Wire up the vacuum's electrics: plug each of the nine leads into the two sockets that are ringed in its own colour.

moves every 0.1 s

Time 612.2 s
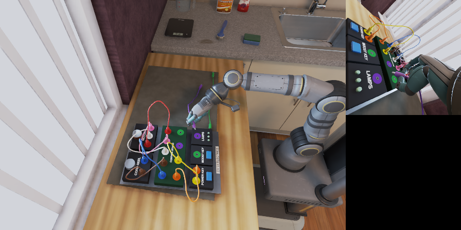C552 R517656360466594492424467444002t514528590i516547592m505538553e627620362

R492498487516488512500
R492498486516487512500
R492499487516487512500
R492500487515487512500
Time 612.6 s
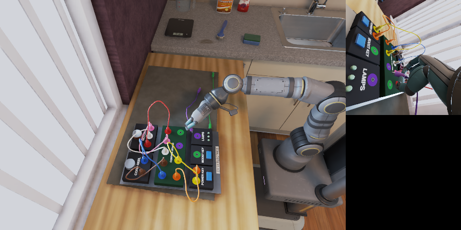C552 R514655356454589503438470428002t514528590i516547592m505538553e626620361

R491501487515488512500
R491502487515488512500
R491503487516488512500
R491504487516488512500
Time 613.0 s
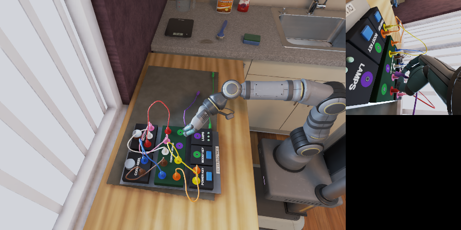C552 R511656352443581509451475416002t514528590i516547592m505538553e626620361

R490505487516488512500
R490506487515488512500
R490507488515487512500t502506497
R490507488515487512500
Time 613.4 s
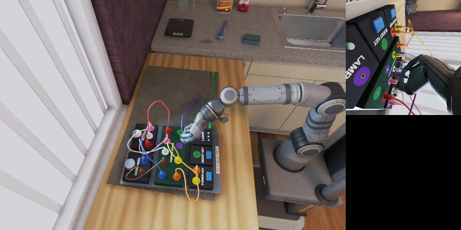C552 R507657348429569514468487406002t515528590i516547592m505538553e624620360

R491507489515489511500
R492506491513490510500
R494505493510492508500
R496503495507494505500
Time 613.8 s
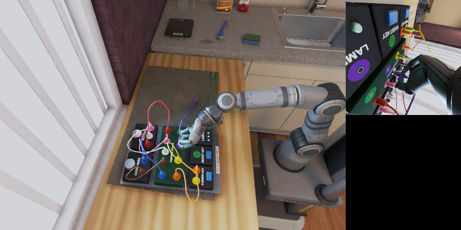C552 R504659345421559515480498402002t515528590i516547592m505538553e622621360

R498502497504497503500
hold
hold
hold
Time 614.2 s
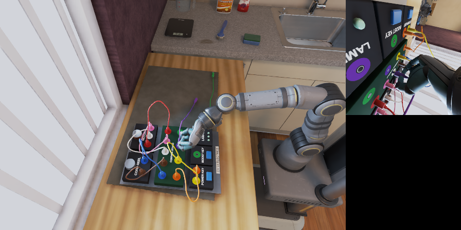C552 R504659344419557515481500402002t515528590i516547592m505538553e622621360

hold
hold
R500504501498500500500
R500507501497500501500
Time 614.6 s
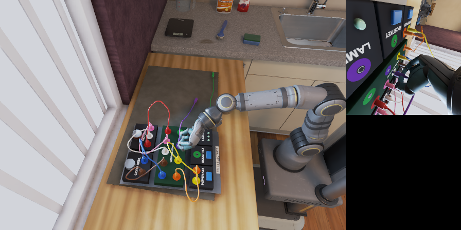C552 R504660344419557515481499402002t515528590i516547592m505538553e622621360

R500509501
R500506501
R500505501
R499503501
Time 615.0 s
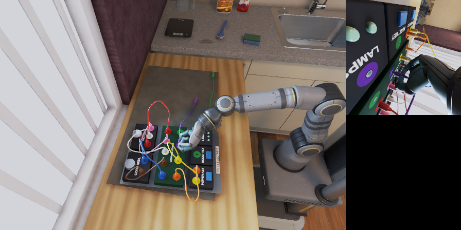C552 R504662344419557514481498402002t515528590i516547592m505538553e622621360

R499503501
R500503501
hold
Rt501507497i501493496
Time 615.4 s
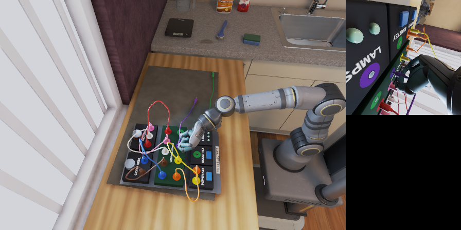C552 R504663344419557514481497402002t515528590i516547592m505538553e622621360

Rt501509496i501492495
Rt501510496i501491495
Rt502511495i502490494
Rt502512494i502489493
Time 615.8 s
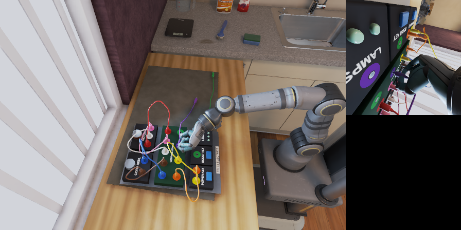C552 R504663344419557514481497402002t515528590i516547591m505538553e622621360

R499501501t503518489i504483488
Rt504521487i504481485
R499502502i503480485
R499503501t504521487
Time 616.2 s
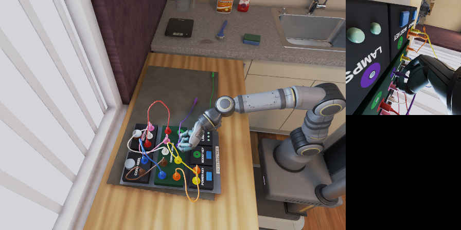C552 R504663344419557514481497402001t514529590i515547592m505538553e622621360

R499504501
R499505501
R499506502
R499507502
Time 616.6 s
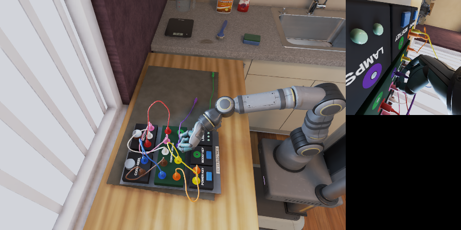C552 R504663344419556514481497402001t514529590i515547592m505538553e622621360

R499508502
R499509502
R498509502
R498509502
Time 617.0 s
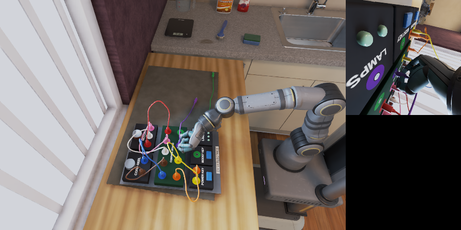C552 R504664344418556514481497402001t513529590i515547592m505538553e621621360

R498510502
R499509501i505479484
R499508501
hold
hold
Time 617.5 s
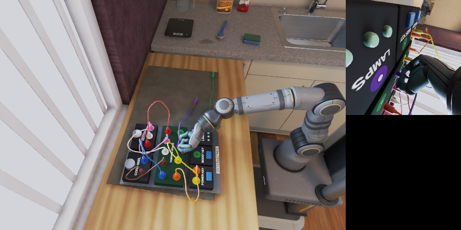C552 R504665344418556514481497402001t513529590i515547592m505538553e621621360

hold
R499504501t502511494i502488493
R500500500t501500500i500499500
R500499500t500499500i500501500
Rt500498500i499501500
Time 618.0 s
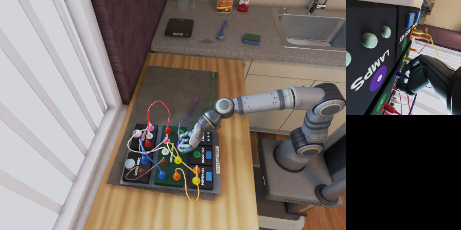C552 R504665344419557514481497402003t513528590i516549592m505538553e621621360

R502497500t500498500i499502500
R505495500t500497500i499502500
R509492499t501494500i499508499m500499504
R512489498t501496500i499506499m500500505
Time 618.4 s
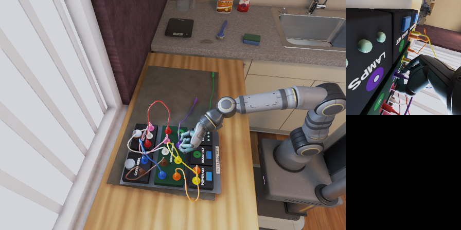C552 R506664344419557514481498402009t513523590i515553592m505537554e623621360

R514489498t501499500m500500505
R514488498t501501501i500501500m500500505
R512490499m500500504
R509492499m500499504
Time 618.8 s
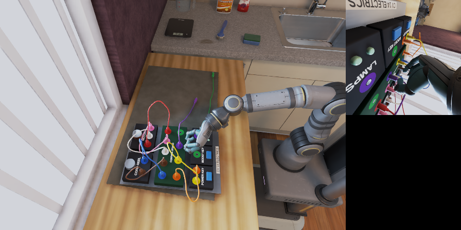C552 R510660343419557514481498402011t514523591i514556592m505537560e628620360

R506495500
hold
Rm500500501
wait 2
R504496501499504499500
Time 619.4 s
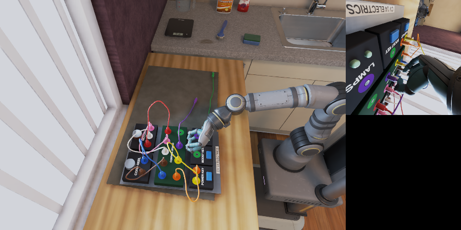C552 R511659343419557514481498402010t514523591i514556592m505536562e630619360

R508493503497509498500
R515487504496515497500
R519485506495519497500
R520483508494522497500
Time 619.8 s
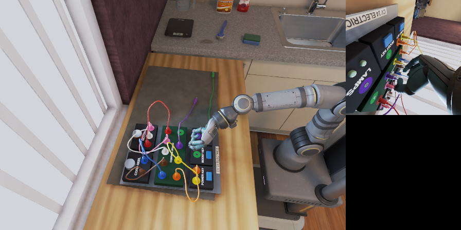C552 R515656344423559523468495405010t514523591i514556592m505536562e636619359

R519484512494523496500
R517487521493524496500
R514490531493524496500
R510496542493524496500
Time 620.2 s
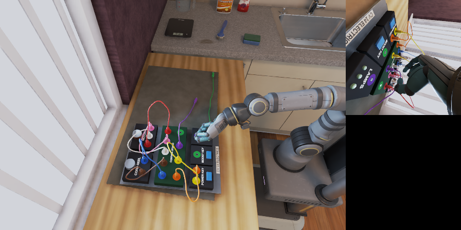C552 R521652349432564536447491416010t514523591i514556592m505536562e644619357

R506500551493524495500
R504502556494523495500
R503503558494523495500
R503503559494524496500
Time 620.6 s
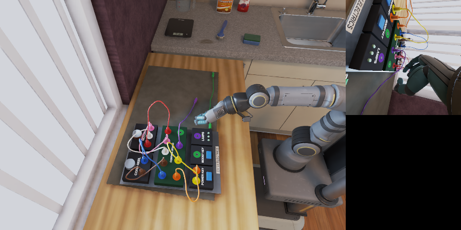C552 R524652365446570547427488433010t514523591i514556592m505536562e645619354

R503504559494524496500
R502504559494524496500
R502505558494524496500
R501508551494524496500
